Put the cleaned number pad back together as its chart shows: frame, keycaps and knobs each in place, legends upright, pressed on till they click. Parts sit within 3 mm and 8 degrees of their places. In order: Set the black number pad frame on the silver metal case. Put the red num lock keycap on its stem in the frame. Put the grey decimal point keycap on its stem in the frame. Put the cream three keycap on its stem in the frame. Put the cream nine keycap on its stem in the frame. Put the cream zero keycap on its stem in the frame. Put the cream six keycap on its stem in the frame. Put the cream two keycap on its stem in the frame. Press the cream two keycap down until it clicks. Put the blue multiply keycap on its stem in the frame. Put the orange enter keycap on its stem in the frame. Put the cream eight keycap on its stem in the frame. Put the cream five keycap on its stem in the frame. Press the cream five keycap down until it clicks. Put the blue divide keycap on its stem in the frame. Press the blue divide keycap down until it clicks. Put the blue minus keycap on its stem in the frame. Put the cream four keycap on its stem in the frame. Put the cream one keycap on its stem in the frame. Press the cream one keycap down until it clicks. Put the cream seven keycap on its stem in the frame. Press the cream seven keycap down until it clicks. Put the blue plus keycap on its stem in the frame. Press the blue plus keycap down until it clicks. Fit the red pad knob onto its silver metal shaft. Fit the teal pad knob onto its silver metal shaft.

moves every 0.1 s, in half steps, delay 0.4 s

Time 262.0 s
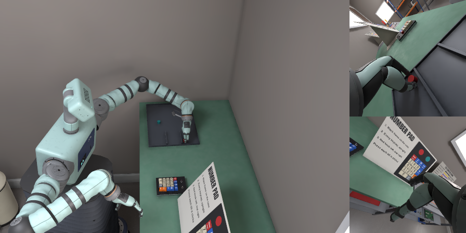C539 R460779435500600500598500480081t513490603i518589604m503590605e381744390 L521830593501600494490506599009t512478605i513449606m505463562e455760633

L497474501m500500497
L499470496
L500476481
L501486463i501510497m500500498
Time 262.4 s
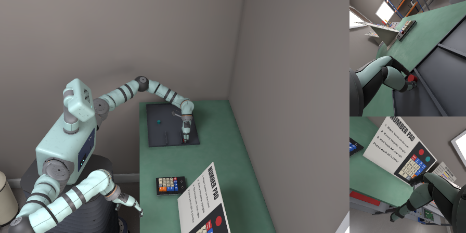C539 R460779435500600500598500480081t513490603i518589604m503590605e381744390 L521829593501600494490506599008t513476605i513449605m505463559e455760634

L504492432e524492476
L506496408e531494468
L503494394m500500498
L499492389
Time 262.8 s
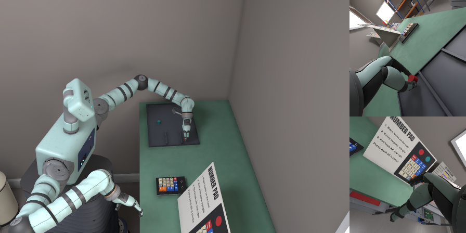C539 R460779435500600500598500480081t513490603i518589604m503590605e381744390 L521824591501600494490506599008t513476605i513448606m505463556e454758634

L494488389
L492486391
L490488390
L487490391498502499500
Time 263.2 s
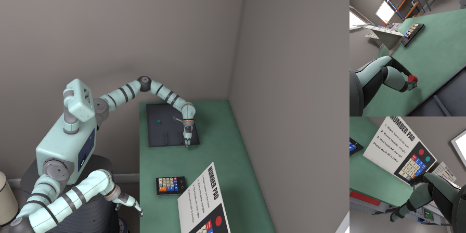C539 R460779435500600500598500480081t513490603i518589604m503590605e381744390 L522823573501600495490505599008t513476605i513449606m505463554e460757627

L483492392
L481496394
L478498401
L480498416
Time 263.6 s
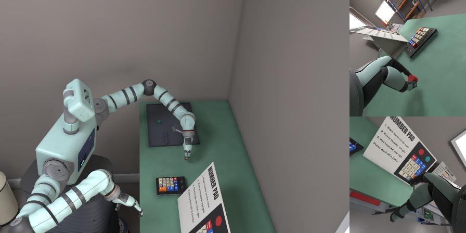C539 R460779435500600500598500480081t513490603i518589604m503590605e381744390 L521821548501600495490505599008t513476605i513449606m505463553e468756617

L483498440
L488498465
L493498483
L497498497
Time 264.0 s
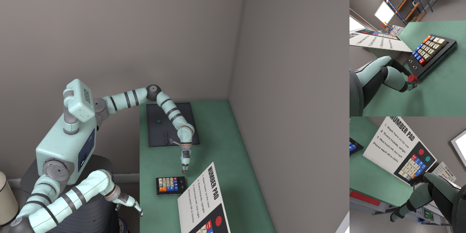C539 R460779434500600500598500480081t513490603i518589604m503590605e381744390 L518821524500600494491506599008t513476605i513449606m505463553e474755603

hold
hold
hold
hold
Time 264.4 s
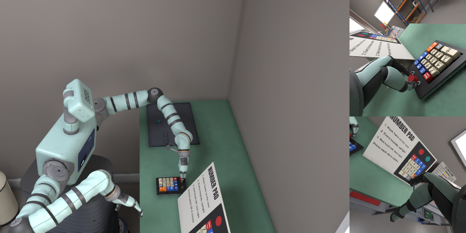C539 R460779434500600500598500480081t513490603i518589604m503590605e381744390 L515821514501600494490506599008t513476605i513449606m505463553e476754597

L497496503
L498496506
hold
L497498501
hold
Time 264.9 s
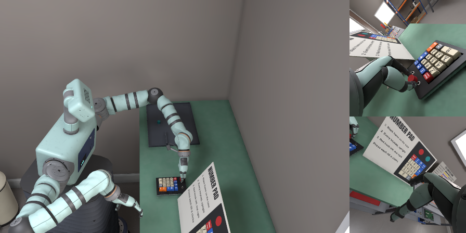C539 R460779434500600500598500480081t513490603i518589604m503590605e381744390 L515821514501600494490506599008t513476605i513449606m505463553e476754597

hold
L497500503
L499504504
L499506504
L497506501
L497504501
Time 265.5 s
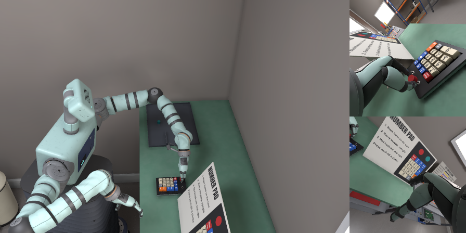C539 R460779434500600500598500480081t513490603i518589604m503590605e381744390 L515821515501600494490506599008t513476605i513449606m505463553e476754597

L497504501
hold
hold
hold
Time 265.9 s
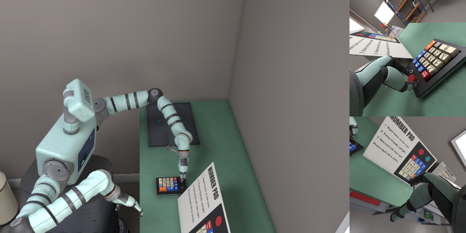C539 R460779434500600500598500480081t513490603i518589604m503590605e381744390 L515823515501600494491506599008t513476605i513449606m505463553e476755597

L497498501t502481494i503518493m500500501
L497500501t504470487i506528485
L497502501t506463481i508534479
L499502502t505464481
L497506501t505464481m500500499
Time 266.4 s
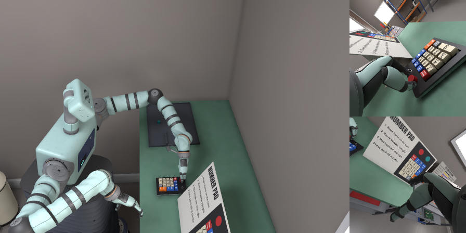C539 R460779434500600500598500480081t513490603i518589604m503590605e381744390 L515824515501600494491506599008t513476605i513449606m505463553e476756597

L497510501
L497512501t504465482i507534480
L497516501
L498516499501500503500
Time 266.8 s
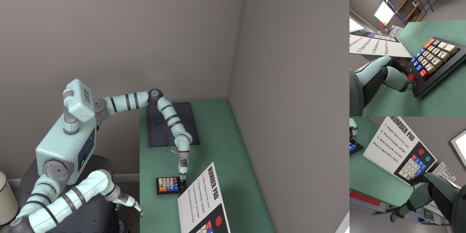C539 R460779434500600500598500480081t513490603i518589604m503590605e381744390 L515825515501600494490506599005t514474604i513450605m505463554e476756597

L498514499
hold
hold
L498510499t503473488i506527486
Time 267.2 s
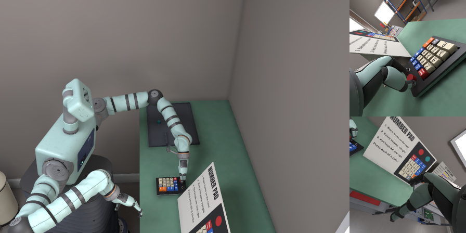C539 R460779435500600500598500480081t513490603i518589604m503590605e381744390 L515826515501600494490506599005t513474604i513450605m505463553e477757597

L498504499t501490497i502510497
L498500499t500501500i500499500
L497494501t500501500
L497482501t500501500i499498500
L497470503t500501500i500498500
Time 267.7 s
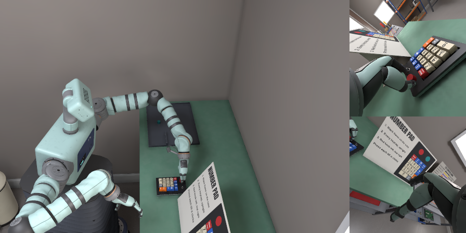C539 R460779435500600500598500480081t513490603i518589604m503590605e381745390 L515826515500600494490506599005t513474604i513450605m505463553e477758596

L492470520t500504499i500494499m500500501
L489476543t500509500i500489500m500502503
L486484573i500489500m500501506
L481490597m500499506
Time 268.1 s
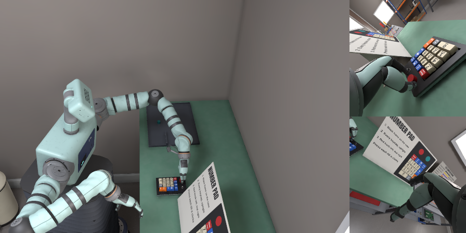C539 R460779434499600500598501480081t513490603i518589604m503590605e381744390 L516825515500600494490505599010t513478605i513447606m505463553e477756597

L477494610m500500505
L474498618m500500504
L472498619
L470498616
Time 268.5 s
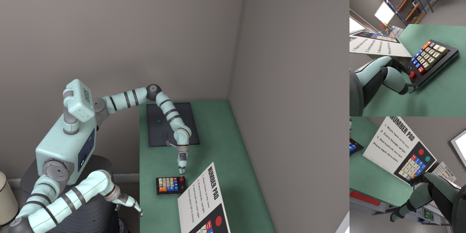C539 R460779434500600500598500480081t513490603i518589604m503590605e381744390 L514820524500600494490506599020t513484604i513438606m505464556e473753606

L468498616
L468498616
L467500615
L465500615
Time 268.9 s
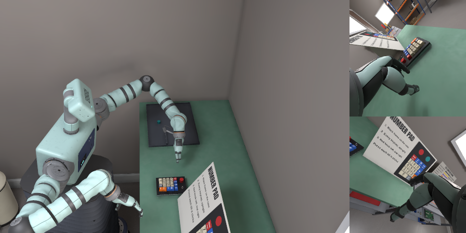C539 R460779435500600500598500480081t513490603i518589604m503590605e381744390 L508820549501600494490506599025t513487604i513435606m505464561e461752625

L464498617
L463498614
L461498613
L459498613500500500500
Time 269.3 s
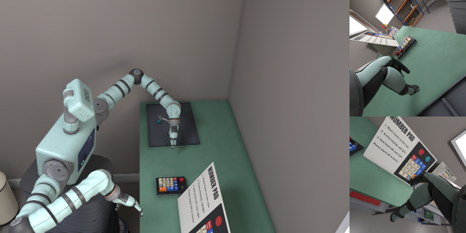C539 R460779435500600500598500480081t513490603i518589604m503590605e381744390 L502820575501600494490506599025t513487604i513435606m505464562e446751639

L457498612
L458498610
L461500601
L463500587
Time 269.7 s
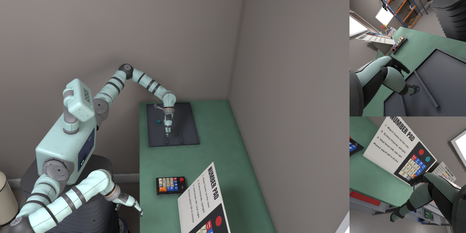C539 R460779435500600500598500480081t513490603i518589604m503590605e381744390 L494820600501600494490506599025t513487604i513435606m505464562e431748646

L472500563
L481498540
L490498520
hold
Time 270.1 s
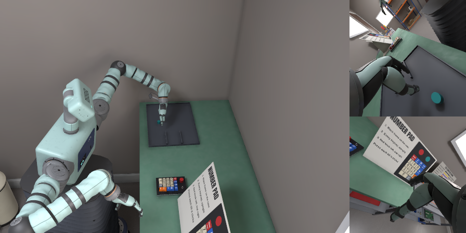C539 R460779435500600500598500480081t513490603i518589604m503590605e381744390 L485820624501600493490507599025t513487604i513435606m505464562e420745648

hold
hold
hold
hold
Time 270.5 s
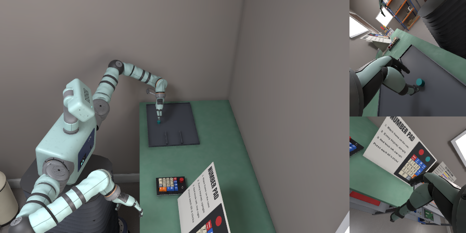C539 R460779435500600500598500480081t513490603i518589604m503590605e381744390 L480820634501600493490507599025t513487604i513435606m505464562e418744649

L499496497
L499496496
L499498497
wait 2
L496518499t500497500i500503500
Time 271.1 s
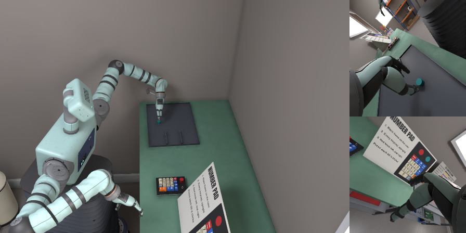C539 R460779435500600500598500480081t513490603i518589604m503590605e381744390 L481820634501600494490506599025t513487604i513435606m505464562e418744649

L497538497t500495500i500505500
L497536497t500495500i500505500
L496526499t500495500i500505500
L498512499t500496500i500506500
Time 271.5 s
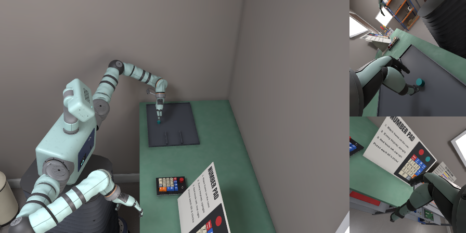C539 R460779435500600500598500480081t513490603i518589604m503590605e381744390 L481821634501600494490506599025t513487604i513435606m505464562e418744649

L498504499t500496500i500506500
Lt500496500i500506500
Lt500496500i500506500
Lt499495500i500506500
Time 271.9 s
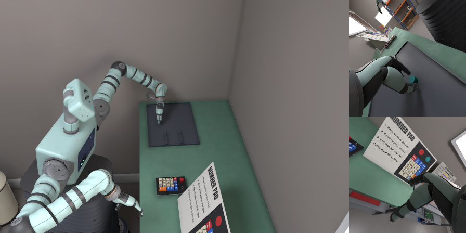C539 R460779435500600500598500480081t513490603i518589604m503590605e381744390 L480829633500600494490506599016t513481605i513441606m505464562e421746649

Lt499500500i500503500
Lt500496499i501505498
Lt501492497i502509496m500500498
Lt501491497i501508497m500500497
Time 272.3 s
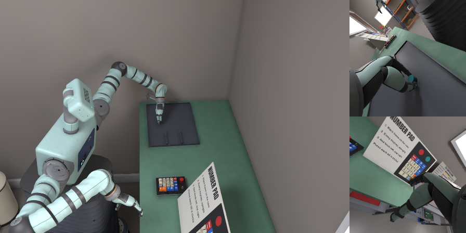C539 R460779435500600500598500480081t513490603i518589604m503590605e381744390 L480829633501600494490506599009t513477605i513447606m506464562e422747649

Lt501490498i501508498
L498496499m500500497
L498488499m500500497
L498480499i501509497
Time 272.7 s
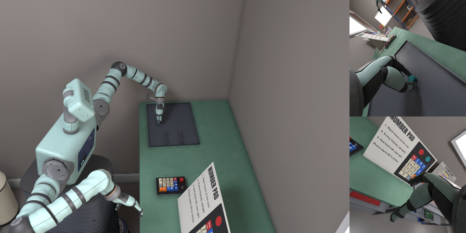C539 R460779435500600500598500480081t513490603i518589604m503590605e381744390 L480829633501600494490506599008t513477604i514449605m506464561e422747649

L498476499
L499472497m500500497
L502478480
L508486461
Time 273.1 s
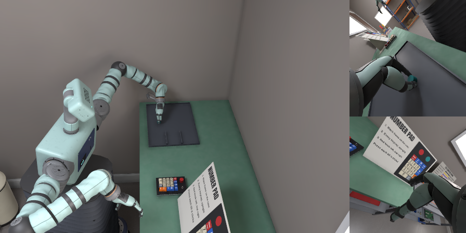C539 R460779435500600500598500480081t513490603i518589604m503590605e381744390 L480828633501600494490506599008t513476605i513449606m506464557e421746649

L516492434
L524496409m500499499
L528496396500500500500
L528496389
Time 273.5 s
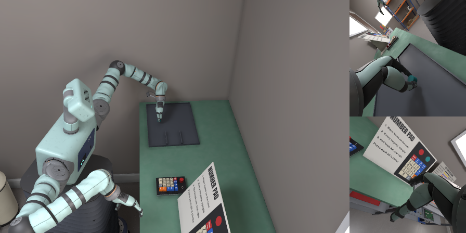C539 R460779435500600500598500480081t513490603i518589604m503590605e381744390 L481824630501600494490506599008t513477605i513449605m506463554e420745649

L528496387
L528496387
L528496387
L528496387e568516471
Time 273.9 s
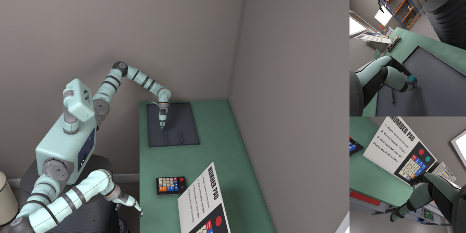C539 R460779435500600500598500480081t513490603i518589604m503590605e381744390 L487824610500600495490505599008t513477605i513449605m506463553e424746648

L528496387
L528496387
L528494387
L528494387
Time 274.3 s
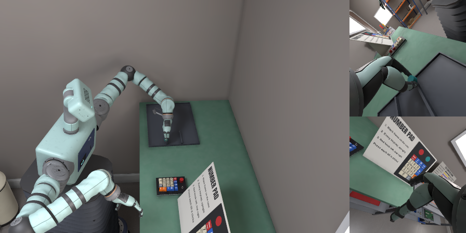C539 R460779435500600500598500480081t513490603i518589604m503590605e381744390 L494824585500600494490505599008t513477605i513449605m506463553e435750645

L530490388
L530486390
L530486390
L528488387
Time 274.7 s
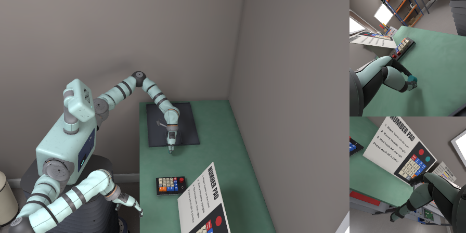C539 R460779435500600500598500480081t513490603i518589604m503590605e381745390 L501823560500600495490505599008t513477605i513449605m506463553e451754636

L528492389
L529496392
L526498401
L523498413
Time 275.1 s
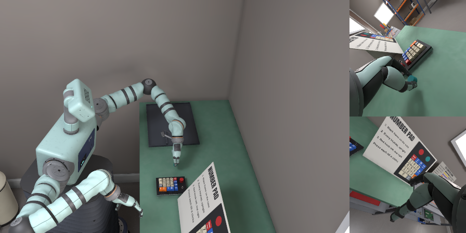C539 R460779435500600500598500480081t513490603i518589604m503590605e381744390 L508821535500600494491506599008t513477605i513449605m506463553e466755620

L515500438
L509500463
L505498483
hold
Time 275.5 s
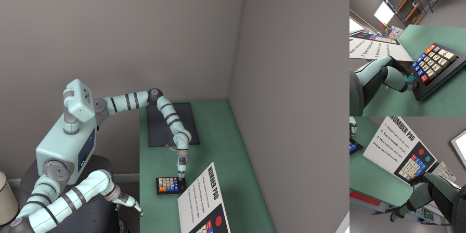C539 R460779434500600500598500480081t513490603i518589604m503590605e381744390 L514821512500600495491505599008t513477605i513449605m506463553e476757599

hold
hold
hold
hold
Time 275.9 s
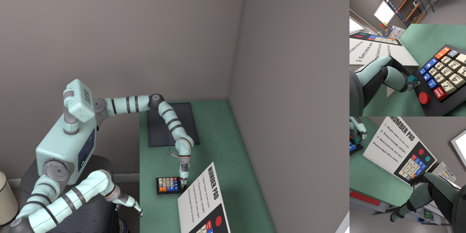C539 R460779434500600500598500480081t513490603i518589604m503590605e381744390 L516821504500600494490506599008t513477605i513449605m506463553e478759590

L498498506
hold
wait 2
L497500501
L497506501
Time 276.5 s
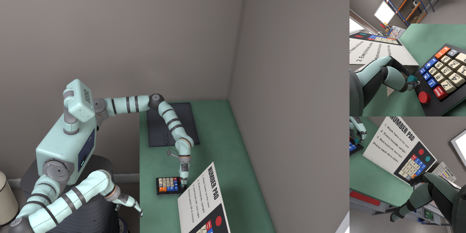C539 R460779434500600500598500480081t513490603i518589604m503590605e381744390 L516821505501600494490506599008t513477605i513449605m506463553e478759590

L497508503
L497506503
L497504501
L497504501
hold
